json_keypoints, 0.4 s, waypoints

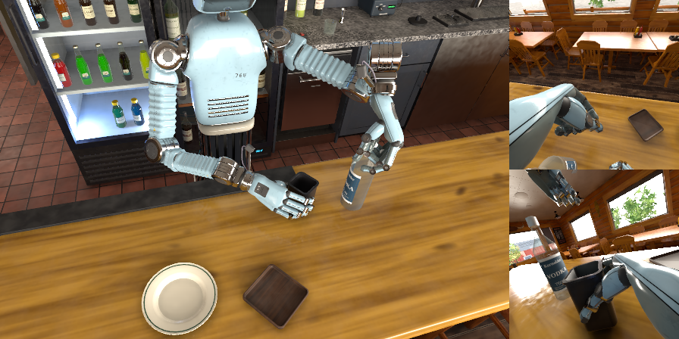R 479 154 69, -28 81 -52, 92 39 10, 74, tips 16 41 128, 25 131 127, 7 131 127, -11 132 122, -28 130 106. L 610 232 314, -11 -61 -79, -84 -37 40, 0, tips 18 -76 126, 17 -104 128, 7 -68 82, -9 -63 72, -21 -60 63. Camera 1117 -194 864, -68 21 -70, 26 96 3
{"right": {"points": [512.6, 56.8, 131.1, 435.8, 135.4, 64.0, 521.7, 171.7, 73.5], "thumb": [16.3, 40.7, 128.1], "index": [24.7, 130.6, 127.4], "middle": [6.5, 131.3, 127.3], "ring": [-11.2, 132.3, 122.0], "little": [-27.6, 129.8, 105.8]}, "left": {"points": [623.0, 304.3, 408.3, 601.8, 228.0, 317.6, 618.6, 235.4, 309.7], "thumb": [18.3, -75.6, 126.4], "index": [16.5, -104.2, 127.5], "middle": [6.8, -68.3, 82.0], "ring": [-9.3, -63.2, 71.8], "little": [-20.6, -60.5, 62.8]}}

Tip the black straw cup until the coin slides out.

{"right": {"points": [513.8, 56.0, 133.6, 444.5, 137.8, 67.3, 515.0, 167.5, 74.9], "thumb": [16.3, 61.8, 128.4], "index": [23.7, 112.6, 126.5], "middle": [6.7, 120.4, 126.3], "ring": [-11.3, 126.4, 123.0], "little": [-27.6, 127.8, 105.8]}, "left": {"points": [622.4, 304.0, 404.0, 601.8, 225.6, 315.0, 618.5, 233.1, 306.8], "thumb": [16.2, -74.6, 126.4], "index": [16.2, -102.9, 127.3], "middle": [7.0, -69.1, 81.9], "ring": [-9.2, -63.6, 71.5], "little": [-20.1, -60.7, 63.4]}}
